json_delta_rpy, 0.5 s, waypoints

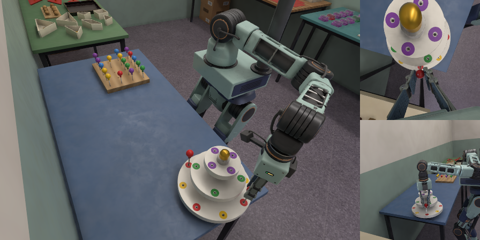R 276 495 128, 3 -3 -100, -85 -53 -1, 24. Base. Camera 648 637 701, -40 -59 -70, -86 51 7

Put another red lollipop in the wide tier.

{"arm": {"position": {"x": 0.3, "y": -0.1, "z": -14.7}, "rotation": {"roll": 0.1, "pitch": 0.0, "yaw": 0.0}, "grip": 0.15}, "base": {"forward": -0.1, "left": 0.0, "turn_left": 0.0}}
